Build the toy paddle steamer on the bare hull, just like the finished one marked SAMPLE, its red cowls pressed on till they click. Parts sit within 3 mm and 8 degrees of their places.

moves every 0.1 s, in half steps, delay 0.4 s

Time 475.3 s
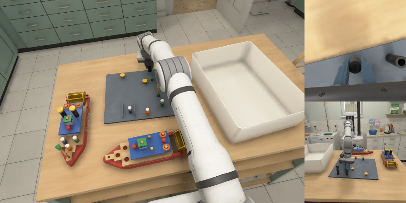C553 R489685456502596530600500493021e512601353

R505468384497536500500
R504474380497536500500
R506478378497536500500
R506482378499536498500
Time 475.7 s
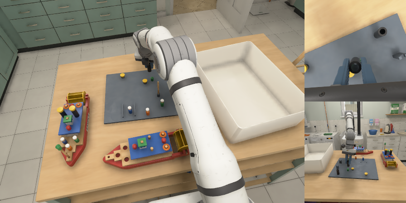C553 R489672440507595530597500476021e511576343

R506484378499536498500
R506484378499536498500
R506484378498536501500
R504486380498538501500
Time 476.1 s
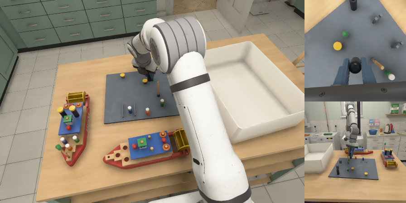C553 R490666416514595527588501452021e510558329

R504486380497538500500
R504486380499536498500
R503486378499536498500
R505486377499536498500
